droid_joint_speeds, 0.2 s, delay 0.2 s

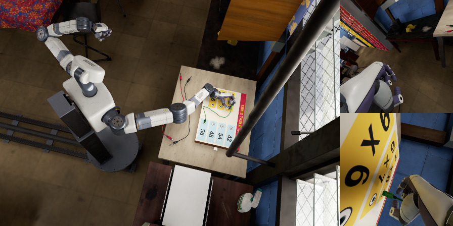R joints 90 28 -125 46 -143 59 -147, 768 -492 84, -3 -89 -45, 100 -4 -1, 7, tips 18 31 107, 18 63 108, 6 43 74, -10 40 66, -21 39 60. L joints 107 94 -65 139 93 -95 49, 349 350 292, 0 0 -100, -99 -10 0, 7, tips 17 -31 106, 18 -63 108, 6 -43 74, -10 -41 66, -22 -39 60. Torso joints 623. Base. Camera -61 -777 1682, 27 29 -92, 78 -63 3

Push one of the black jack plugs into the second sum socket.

[0.12, -0.02, 0.12, 0.07, 0.14, 0.17, 0.08, 0.93, 0.000, 0.000, 0.000, 0.000, 0.000, 0.000, 0.000, 0.000, 0.000, 0.000, 0.000, 0.000, 0.000, 0.000, 0.000, 0.00, 0.00, 0.00, 0.00, 0.00, 0.00, 0.00, 0.93, 0.000, 0.000, 0.000, 0.000, 0.000, 0.000, 0.000, 0.000, 0.000, 0.000, 0.000, 0.000, 0.000, 0.000, 0.000, 0.000, 0.000, 0.000, 0.00]
